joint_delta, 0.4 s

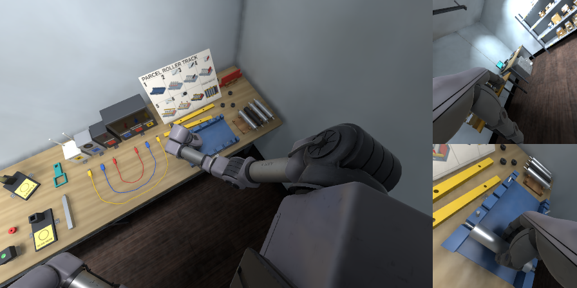R joints 20 -5 59 -19 -88 123, 483 -273 51, 17 30 -94, -46 -82 -35, 26, tips 15 25 124, 22 66 126, 5 67 125, -12 43 56, -28 40 51. L joints 20 10 80 -54 -109 75, 436 495 297, -26 37 -89, 11 -91 -41, 96, tips 15 12 123, 26 -105 124, 5 -106 125, -16 -106 122, -40 -102 103. Torso joints 636. Base. Head -60 68. Camera 188 -49 924, 19 -32 -93, -87 -50 0

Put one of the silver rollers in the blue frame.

R503501478500520507485t503520495i499488497m500492497r500500500l500500500 Lt500500500
